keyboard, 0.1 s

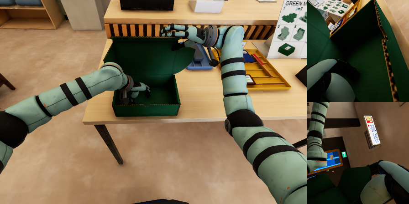R 62 244 446, -85 46 25, -52 -75 -40, 78, tips 14 -5 105, 17 86 105, 3 85 105. L -42 480 387, 0 100 1, -81 1 -59, 61, tips 12 -2 104, 18 -76 105, 3 -76 105. Base. Head -8 39. Camera 1275, 2 79 61, 100 -3 0

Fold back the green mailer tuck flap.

R> f4 s2 i2 z2 thumb -1 -1 -1 index 1 0 0
